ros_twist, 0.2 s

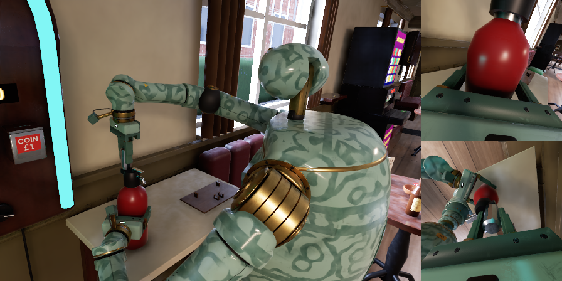R 535 7 305, 0 -2 -100, 90 -44 1, 32. L 514 6 124, 35 -94 1, -94 -35 -1, 93. Base. Camera 3 649 647, 35 -88 -32, -92 -38 6

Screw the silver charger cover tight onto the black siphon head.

right_twist: {linear: {x: 0.000, y: 0.003, z: 0.001}, angular: {x: 0.00, y: 0.00, z: 0.00}}
right_gripper: {position: 0.023}
left_twist: {linear: {x: 0.000, y: 0.000, z: 0.000}, angular: {x: 0.00, y: 0.00, z: 0.00}}
left_gripper: {position: 0.083}
cmd_vel: {linear: {x: 0.000, y: 0.000}, angular: {z: 0.00}}
